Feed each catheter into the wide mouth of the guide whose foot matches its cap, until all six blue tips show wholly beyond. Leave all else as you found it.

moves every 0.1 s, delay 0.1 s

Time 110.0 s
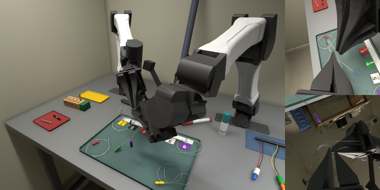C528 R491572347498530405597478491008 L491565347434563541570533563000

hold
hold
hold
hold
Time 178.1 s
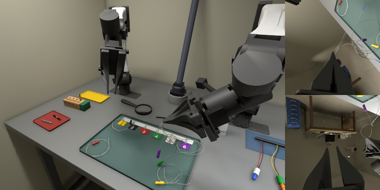C528 R474557353510550414596516521018 L512557328413549500548585481000

R493493534
R495499530
R497504524
R499508518
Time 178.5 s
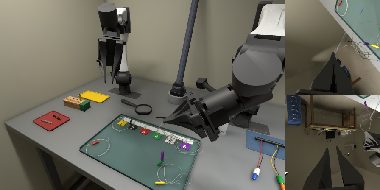C528 R471551359509547412596518520018 L512558328413549500548585481000

hold
hold
hold
hold
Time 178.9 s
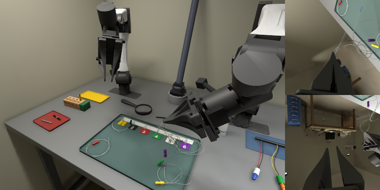C528 R471551361510549413596517521018 L512558328413549500548585481000

hold
hold
hold
hold
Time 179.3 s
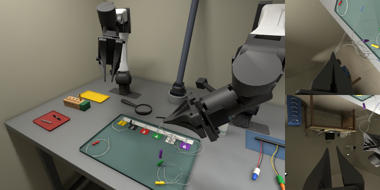C528 R471552362510549413596517521018 L512558328413549500548585481000

hold
hold
hold
hold
